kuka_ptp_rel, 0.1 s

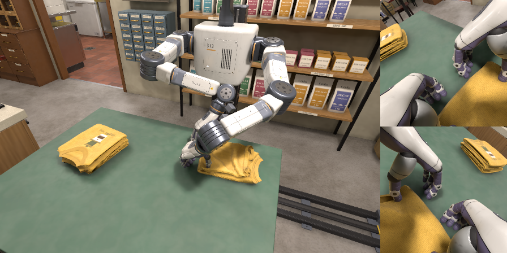R joints 88 0 -102 94 65 -100 158, 497 72 25, 11 23 -97, 52 -84 -14, 55, tips 15 12 124, 21 82 125, 4 82 125, -13 82 121, -27 84 109. L joints 77 14 -76 48 106 -90 -67, 601 75 23, -20 18 -96, 23 96 13, 55, tips 15 -12 124, 21 -82 125, 4 -82 125, -12 -82 121, -28 -84 109. Torso joints 583. Base. Camera 1149 258 592, -76 -31 -58, -37 93 0

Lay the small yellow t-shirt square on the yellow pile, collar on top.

R: PTP_REL {A1 -0.12, A2 -0.09, A3 -0.08, A4 -0.25, A5 -0.09, A6 0.13, A7 -0.10}
R: GRIP(54.9)
L: PTP_REL {A1 -0.08, A2 -0.13, A3 -0.01, A4 -0.33, A5 -0.04, A6 0.00, A7 -0.22}
L: GRIP(54.9)
